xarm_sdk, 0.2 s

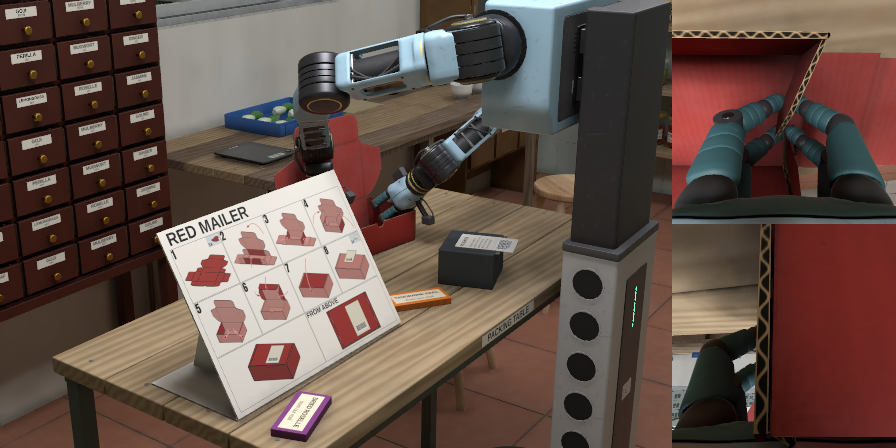R 445 -65 40, 72 -13 -68, 17 98 0, 3, tips 18 -11 126, 19 8 125, -19 8 127, -19 -11 127. L 449 133 20, -17 3 -99, 18 98 0, 0, tips 19 9 131, 19 -6 131, -19 -6 130, -19 8 130. Base. Camera -692 1664 739, 56 -76 -33, -81 -59 -1
right.set_servo_cartesian([444.9, -64.7, 40.4, -179.8, 47.3, 170.1])
right.set_gripper_position(26)
right.move_thumb(18.0, -11.2, 125.8)
right.move_index(18.6, 8.5, 124.7)
right.move_middle(-18.6, 8.2, 126.6)
right.move_ring(-18.6, -11.0, 127.2)
left.set_servo_cartesian([449.4, 133.0, 20.2, 180.0, -9.8, 169.7])
left.set_gripper_position(0)
left.move_thumb(18.8, 8.9, 131.1)
left.move_index(18.6, -6.1, 130.6)
left.move_middle(-18.6, -5.7, 129.8)
left.move_ring(-18.6, 8.3, 129.8)
base.move(0.0, 0.0, 0.0)

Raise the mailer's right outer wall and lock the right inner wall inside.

right.set_servo_cartesian([446.1, -65.3, 32.6, -179.5, 48.9, 170.5])
right.set_gripper_position(0)
right.move_thumb(18.2, -2.5, 122.6)
right.move_index(18.6, -4.5, 118.7)
right.move_middle(-18.6, -9.8, 115.6)
right.move_ring(-18.6, 10.2, 114.9)
left.set_servo_cartesian([447.8, 133.1, 10.4, 180.2, -11.1, 169.8])
left.move_thumb(18.9, -0.8, 126.9)
left.move_index(18.6, 4.0, 125.3)
left.move_middle(-18.6, 5.5, 125.3)
left.move_ring(-18.6, -4.3, 124.5)
